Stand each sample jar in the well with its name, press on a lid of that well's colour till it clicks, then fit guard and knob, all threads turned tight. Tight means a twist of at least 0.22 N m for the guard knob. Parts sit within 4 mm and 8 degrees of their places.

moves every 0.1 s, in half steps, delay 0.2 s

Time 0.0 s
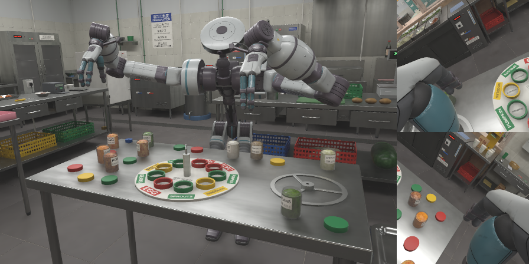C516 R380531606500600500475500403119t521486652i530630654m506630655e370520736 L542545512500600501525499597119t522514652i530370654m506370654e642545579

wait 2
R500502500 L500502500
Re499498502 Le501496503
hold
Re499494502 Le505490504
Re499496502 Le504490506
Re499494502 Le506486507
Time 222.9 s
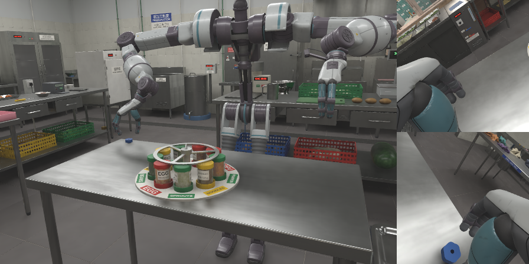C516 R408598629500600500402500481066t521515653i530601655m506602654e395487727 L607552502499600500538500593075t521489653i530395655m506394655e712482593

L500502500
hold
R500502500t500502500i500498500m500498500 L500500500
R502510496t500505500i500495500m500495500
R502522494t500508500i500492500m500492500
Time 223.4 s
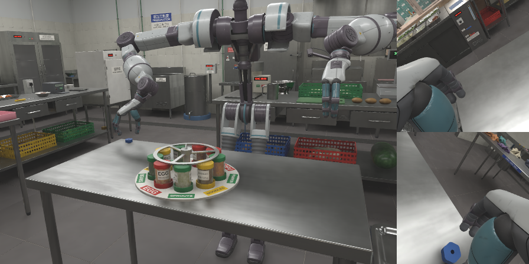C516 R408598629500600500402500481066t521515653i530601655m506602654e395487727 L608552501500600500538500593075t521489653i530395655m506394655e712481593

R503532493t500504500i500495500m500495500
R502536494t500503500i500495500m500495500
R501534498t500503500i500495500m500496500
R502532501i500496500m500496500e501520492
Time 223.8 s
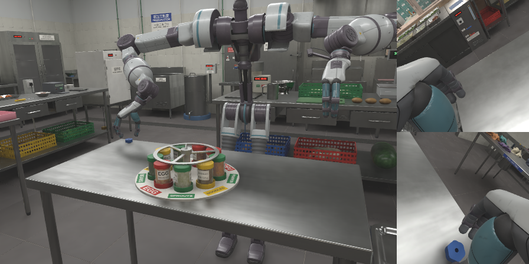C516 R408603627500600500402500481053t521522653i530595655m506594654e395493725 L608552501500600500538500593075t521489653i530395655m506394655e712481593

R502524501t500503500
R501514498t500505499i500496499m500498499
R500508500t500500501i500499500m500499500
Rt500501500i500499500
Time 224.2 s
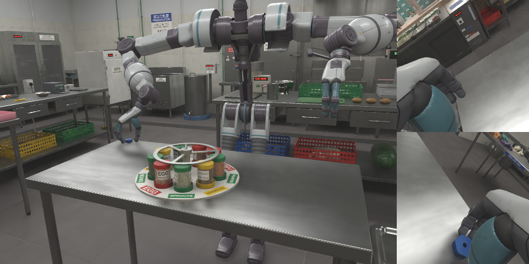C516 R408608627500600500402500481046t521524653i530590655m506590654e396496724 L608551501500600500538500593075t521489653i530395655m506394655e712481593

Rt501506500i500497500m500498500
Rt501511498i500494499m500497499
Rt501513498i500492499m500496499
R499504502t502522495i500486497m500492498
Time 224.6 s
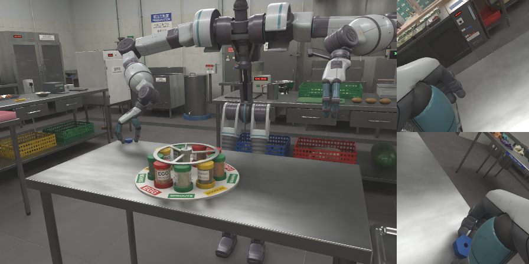C516 R408608627500600500402500481043t521526653i530588654m506589654e395496724 L608552501500600500538500593075t521489653i530395655m506394655e712481593

R499502502t503529491i500480494m500489497
R500502500i499480494
Rt502529491i499479494m501489497
Rt502525493i499481495m501490498
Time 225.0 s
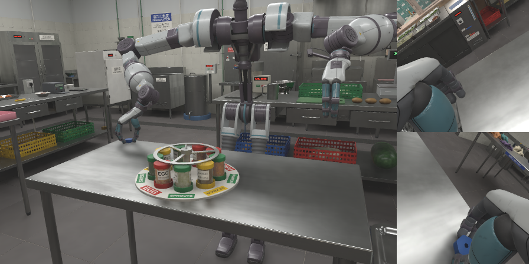C516 R408608627500600500402500481029t522534652i530583654m506585653e395496724 L608552501500600500538500593075t521489653i530395655m506394655e712481593

Rt502528491i499479494m501489497
hold
Rt502529490
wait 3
R502498501
R502492501
R504480495500498500500t502526492i500481494m501490497
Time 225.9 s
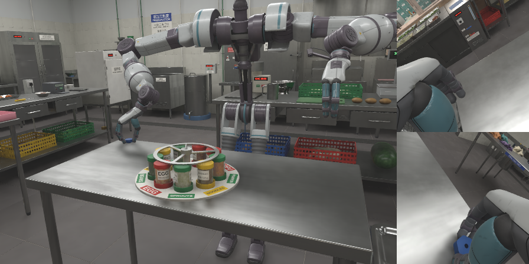C516 R408608627500600500402500481029t522534652i530583654m506584654e396496724 L608552501500600500538500593075t521489653i530395655m506394655e712481593

R511468485500494500500t501520495i500486496m500492498
R525462463500484500500t501519495
R540460443500472500500
R551466426500466500500
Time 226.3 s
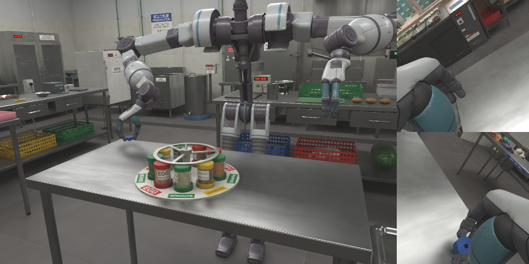C516 R411602624500600500403500476030t522534653i530582654m505584654e395495724 L608551501500600500538500593075t521489653i530395655m506394655e712481593

R556470420500462500500
R557472418500460500500
R557470418498460499500t501522493
R559470419498462499500t502525492i499483495m501491497
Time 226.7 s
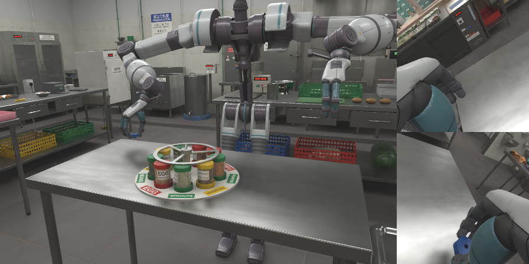C516 R422596607499600500413500451029t522533653i530582654m505584654e396504719 L608552501500600500538500593075t521489653i530395655m506394655e712481593

R559470419498462499500t502528491i499481494m501490497e503540453
R559472419500460500500t502527491i499482494m501490496e501536446
R559472419500460500500t502528491i499481494
R559472419499462497500t502529490i499480493m501489496
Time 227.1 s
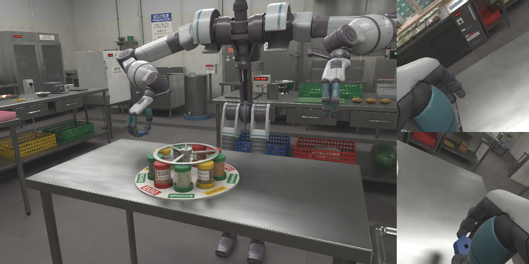C516 R434589590499600500431499428029t522534652i530582654m505584654e396513709 L608551501500600500538500593075t521489653i530395655m506394655e712481593

R557470418499462497500t502526492i499482495m501491497
R557470418498460499500t501523493i499485495m501492497
R559472419498460499500t502526492i499483495m501491497
R559472419498462499500t501523493i499485495m501492497
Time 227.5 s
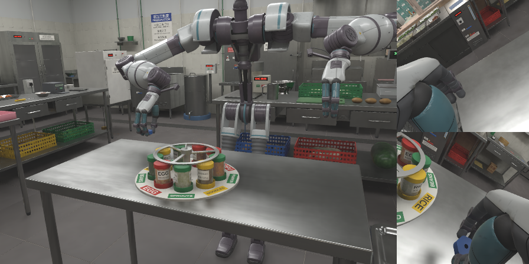C516 R447583573499600500454500411029t522534652i530582654m506584654e398522695 L608551501500600500538500593075t521489653i530395655m506394655e712481593

R559470419500462500500t502527491i499483494m501491496e510518421
R557470418501462498500t502530489i499480493m501489496e510512420
R557472418499460497500t502530490e513510419
R559478419498460499500e518510418
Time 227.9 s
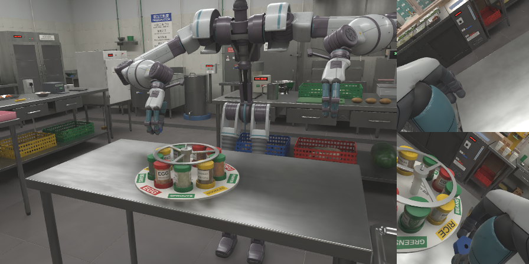C516 R459577556499600501481500402029t522534652i530582654m506584654e401526678 L608551501500600500538500593075t521489653i530395655m506394655e712481593

R556480420498462499500
R557480418498462499500
R558484420501462498500
R559486419500462500500
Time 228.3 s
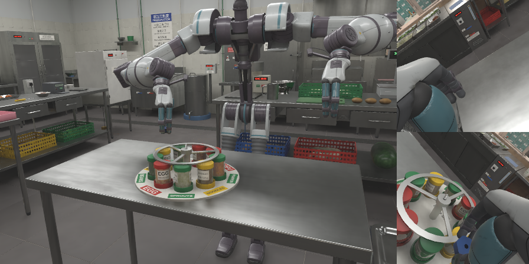C516 R471573538499600500510500400029t522534652i530582654m506584654e405528660 L608551501500600500538500593075t521489653i530395655m506394655e712481593

R557488418498462499500
R555494421498462499500
R550502430498466499500
R535512448498476499500
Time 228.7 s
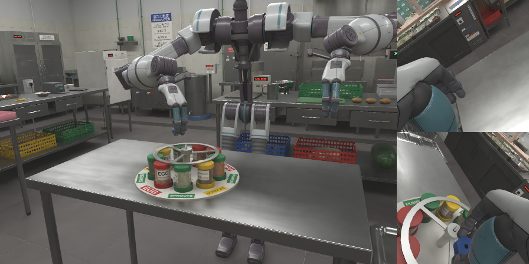C516 R484570521499600500537500407029t522534652i530582654m506584654e413528641 L608552501500600500538500593075t521489653i530395655m506394655e712481593

R523520466498484499500e519502467
R511516485
Rt502527491i499482495m500490497
R497498501500500500500t501520494i499487496m500493498
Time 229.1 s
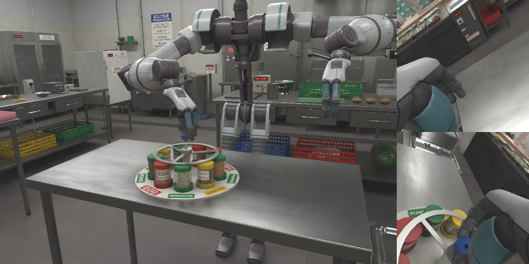C516 R490574513500600500549500413029t522534652i530582654m506584654e417529632 L608552501500600500538500593075t521489653i530395655m506394655e712481593

hold
hold
R499504497
R497506497
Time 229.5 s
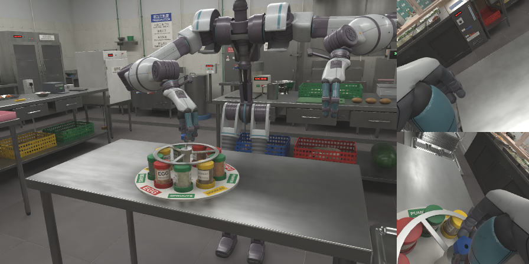C516 R489573513500600500549500413029t522534652i530582654m505584654e417529632 L608551501500600500538500593075t521489653i530395655m506394655e712481593

R497510497
R499512497
R498514499
R500514500
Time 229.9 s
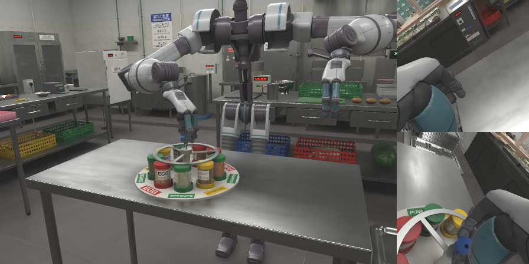C516 R489575512500600500549500413029t522534652i530582654m505584654e418529632 L608552501500600500538500593075t521489653i530395655m506394655e712481593

R500514500
R500514500
hold
hold
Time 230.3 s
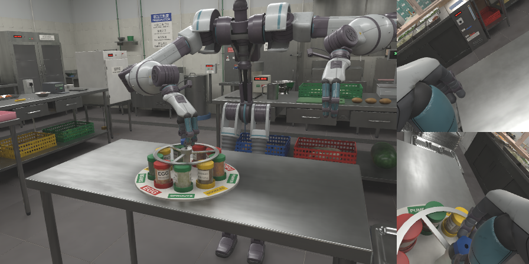C516 R489578512500600500549500413029t522534652i530582654m505584654e418531633 L608552501500600500538500593075t521489653i530395655m506394655e712481593

Rm501492497
hold
hold
R500504500
R500508500
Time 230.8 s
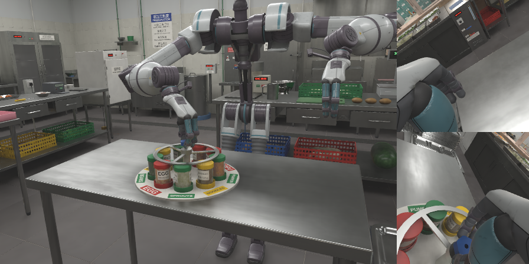C516 R489579512500600500549500413029t522534652i530582654m505584654e418531633 L608552501500600500538500593075t521489653i530395655m506394655e712481593

R500510500
R500508500
Rt501521494i499485496
Rt501525492i499483495m501491497
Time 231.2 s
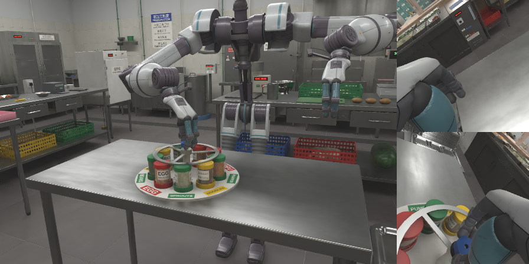C516 R489580512500600500549500413029t522534652i530582654m506584653e419531633 L608552501500600500538500593075t521489653i530395655m506394655e712481593

Rt502528491i499481494m501489497
Rt502529490i500480493m501489496
R500504500500502500500
R500504500500516500500i500480494
R500504500500536500500
R499506502500560500500e522540509
